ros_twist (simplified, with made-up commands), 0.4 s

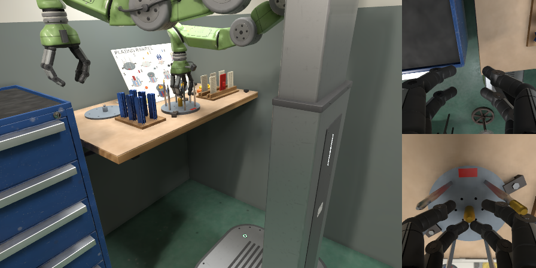R 502 -146 875, 0 0 -100, 0 100 0, 37, tips 18 -26 147, 18 26 146, -18 9 147, -18 -8 147. L 467 354 1036, 0 0 -100, -16 -99 0, 37, tips 18 27 147, 18 -26 146, -18 -26 146, -18 26 146. Base. Camera -315 698 1179, 59 -70 -40, -77 -63 -4

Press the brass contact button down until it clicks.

right_twist: {linear: {x: -0.002, y: -0.002, z: -0.035}, angular: {x: 0.00, y: -0.02, z: 0.02}}
right_gripper: {position: 0.037}
right_thumb: {thumb_x: 0.000, thumb_y: 0.000, thumb_z: 0.000}
right_index: {index_x: 0.000, index_y: 0.000, index_z: 0.000}
right_middle: {middle_x: 0.000, middle_y: 0.000, middle_z: 0.000}
right_ring: {ring_x: 0.000, ring_y: 0.000, ring_z: 0.000}
left_twist: {linear: {x: 0.000, y: 0.000, z: 0.000}, angular: {x: 0.00, y: 0.00, z: 0.00}}
left_gripper: {position: 0.037}
left_thumb: {thumb_x: 0.000, thumb_y: 0.000, thumb_z: 0.000}
left_index: {index_x: 0.000, index_y: 0.000, index_z: 0.000}
left_middle: {middle_x: 0.000, middle_y: 0.000, middle_z: 0.000}
left_ring: {ring_x: 0.000, ring_y: 0.000, ring_z: 0.000}
cmd_vel: {linear: {x: 0.000, y: 0.000}, angular: {z: 0.000}}
